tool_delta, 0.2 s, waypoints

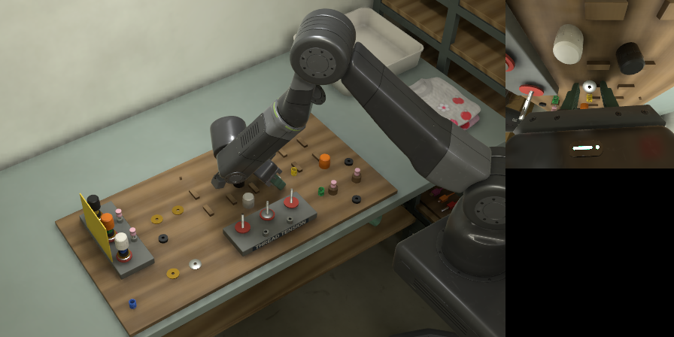R 45 1282 1262, 43 85 30, -62 4 78, 39. Base. Camera 2091, 0 70 71, 100 0 0

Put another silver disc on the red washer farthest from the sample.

R500500500500500500483 B500500500
